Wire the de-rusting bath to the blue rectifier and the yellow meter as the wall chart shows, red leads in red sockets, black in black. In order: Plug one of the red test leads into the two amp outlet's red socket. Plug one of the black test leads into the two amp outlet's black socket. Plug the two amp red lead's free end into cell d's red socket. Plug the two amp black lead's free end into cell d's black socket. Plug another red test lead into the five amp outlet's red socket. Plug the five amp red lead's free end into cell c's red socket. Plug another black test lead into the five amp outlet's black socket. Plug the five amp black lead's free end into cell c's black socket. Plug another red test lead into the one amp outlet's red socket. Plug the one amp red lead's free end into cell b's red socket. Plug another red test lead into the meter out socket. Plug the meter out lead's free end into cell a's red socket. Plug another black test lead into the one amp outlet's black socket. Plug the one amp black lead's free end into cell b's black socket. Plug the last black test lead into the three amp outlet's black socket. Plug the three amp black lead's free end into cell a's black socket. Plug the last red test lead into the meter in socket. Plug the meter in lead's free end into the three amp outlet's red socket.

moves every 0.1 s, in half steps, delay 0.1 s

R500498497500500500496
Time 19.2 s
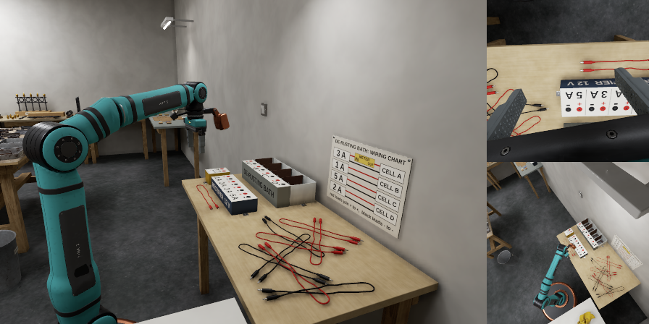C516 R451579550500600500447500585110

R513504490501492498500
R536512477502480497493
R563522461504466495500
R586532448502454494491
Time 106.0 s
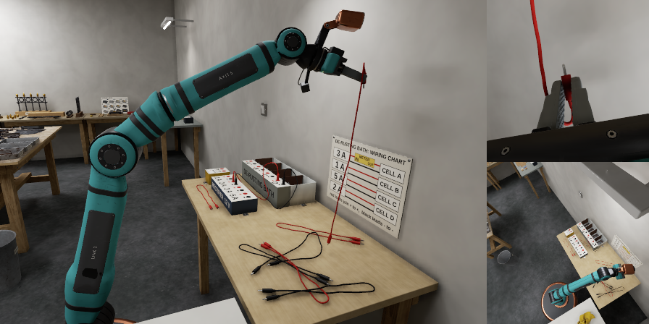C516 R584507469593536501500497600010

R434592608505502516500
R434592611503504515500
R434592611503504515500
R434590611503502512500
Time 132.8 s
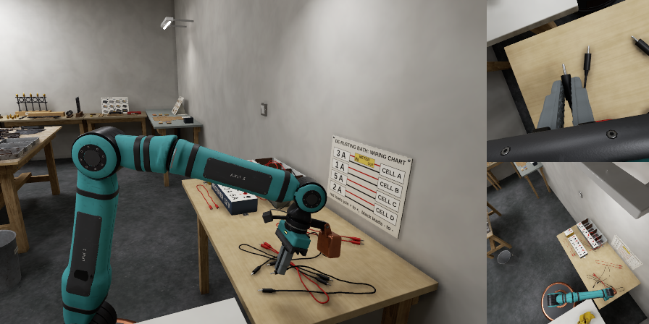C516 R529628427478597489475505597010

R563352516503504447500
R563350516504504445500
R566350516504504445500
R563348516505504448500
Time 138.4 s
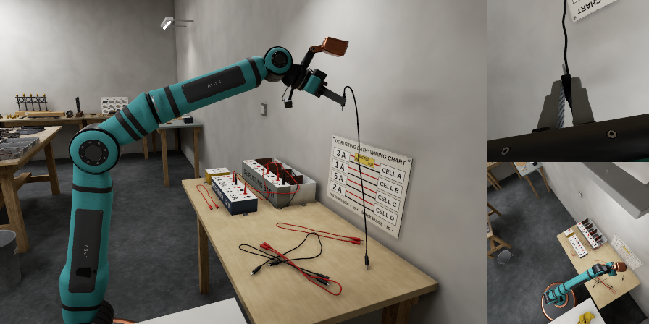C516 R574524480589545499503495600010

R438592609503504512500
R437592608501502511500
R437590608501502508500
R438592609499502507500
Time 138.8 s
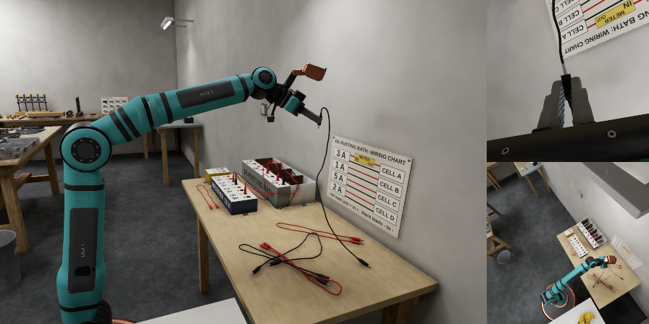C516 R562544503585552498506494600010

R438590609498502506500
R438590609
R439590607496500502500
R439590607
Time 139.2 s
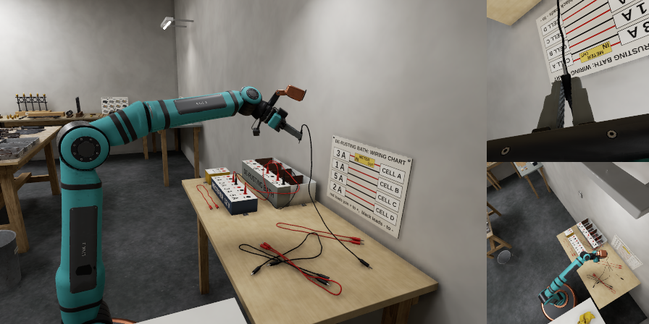C516 R552559521584554496508495600010

R439590607497498500500
R438590606498498499500
R433590603498498496500
R427590598496498495500
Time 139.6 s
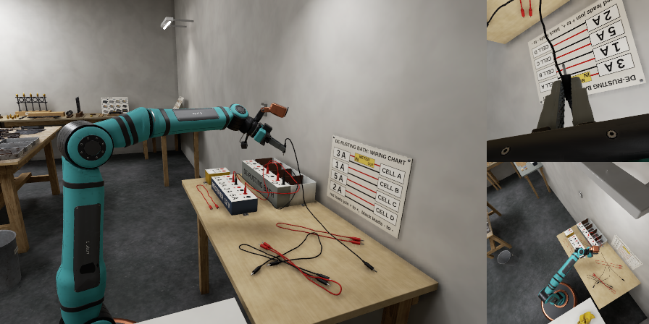C516 R539579544585552495507498600010

R419590591496496495500
R414590585498494493500
R406590576498492493500
R402590568499492492500
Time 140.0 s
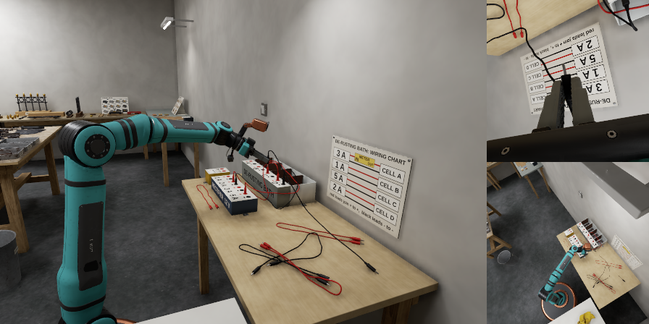C516 R525594559587548496505499600010

R411594555499492494500
R428600543499494494500
R454604527500496497500
R473600515
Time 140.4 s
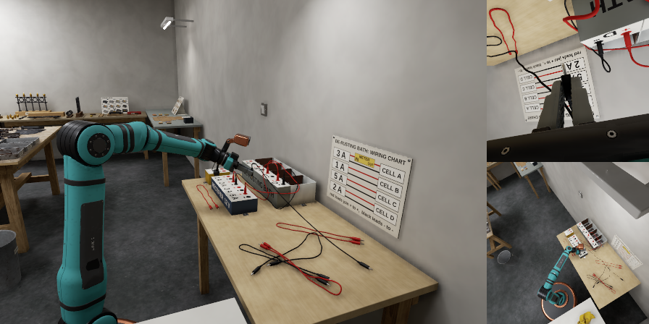C516 R510612569590544500500500600010

R489582504500498500500
R497560498
R500532497
R500512497
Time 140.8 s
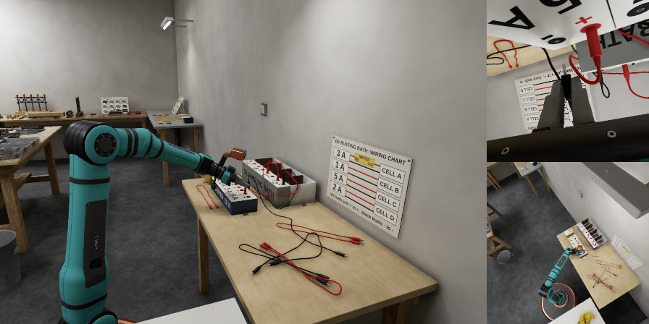C516 R508628570590544501499500600010

hold
hold
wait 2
R501496496
R502496494
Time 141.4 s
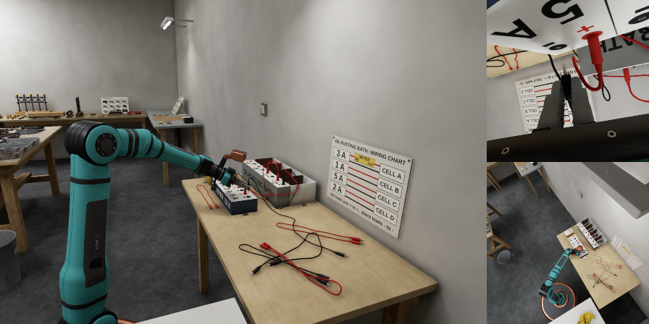C516 R508628571590544501499500600010

hold
hold
hold
hold
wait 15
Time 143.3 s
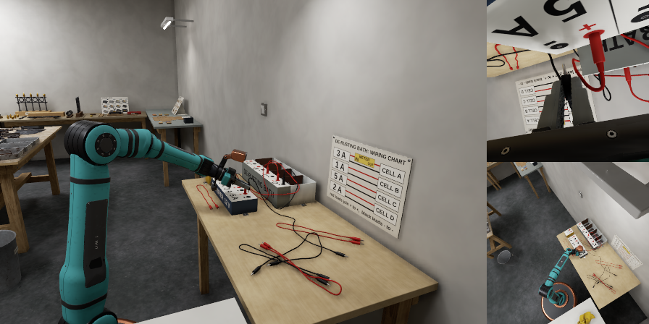C516 R508628570590544501499500600010

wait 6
R498506496502500501500
R495514496
R497520498500498503500
R498518499
R500514497
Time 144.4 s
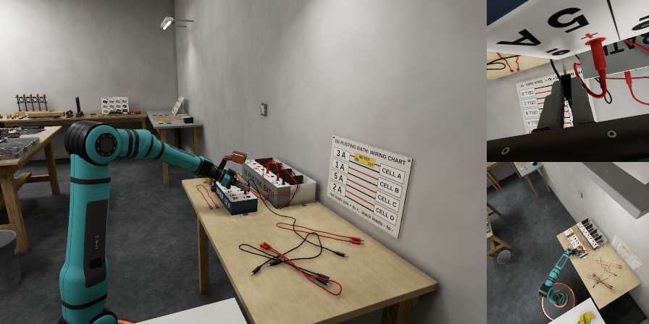C516 R508631570589545501498500600010

R500510497
R500508497
R500508497
hold
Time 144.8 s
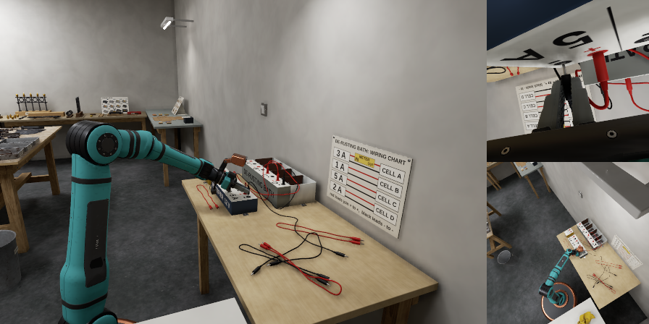C516 R508633570589545502498500600010

hold
hold
R500506497
R500512497
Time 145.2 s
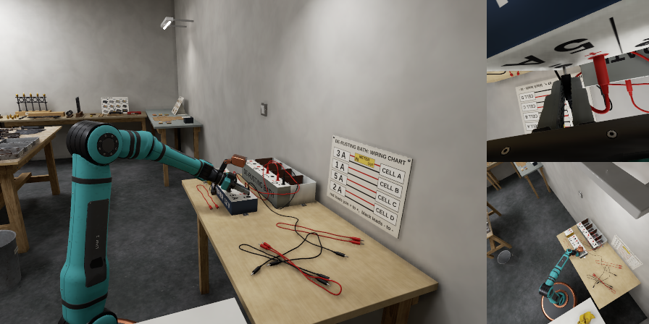C516 R508634570589545502498500600010

R500520497
R500524497
R500524497
R500524497
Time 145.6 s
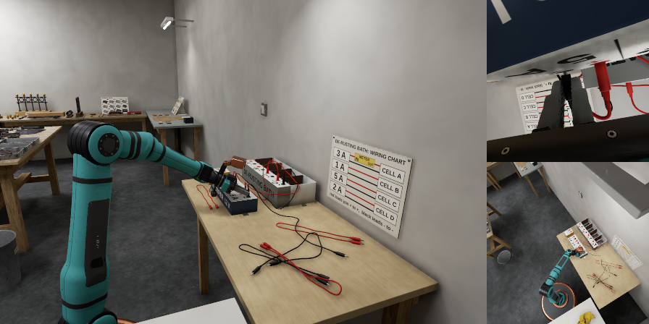C516 R507636570590543502498499600010

R500518497
hold
R500508497
R500500497
R500496497
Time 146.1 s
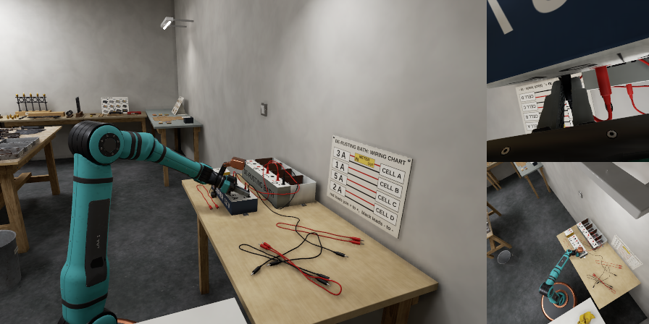C516 R508637570590543502498500600010

hold
hold
R498496496500500500514
R495496496
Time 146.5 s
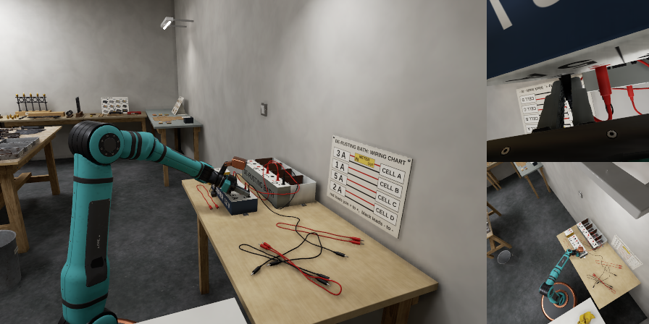C516 R508637570589545501498500600010

R475492496
R454480497498500499500
R441448497486492499500
R444414497472482501500
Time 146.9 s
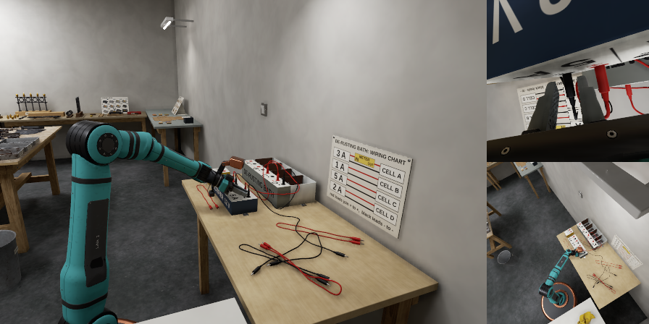C516 R502635570589545501498501600024

R462386493455472503500
R481378488444468504500
R511396473434466507500
R534424453429468510500
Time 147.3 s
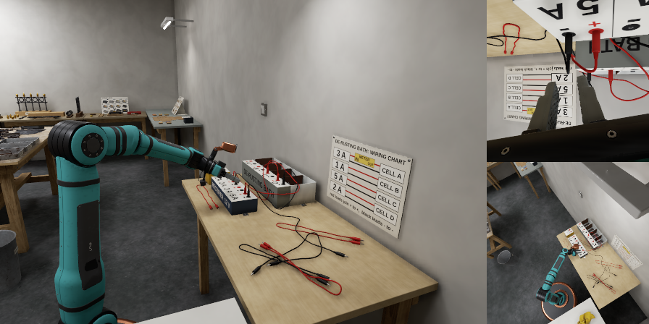C516 R496617569588547503483526595024

R560464433427472516500
R577492418427474519500
R590512407426474524500
R594522401428474528500
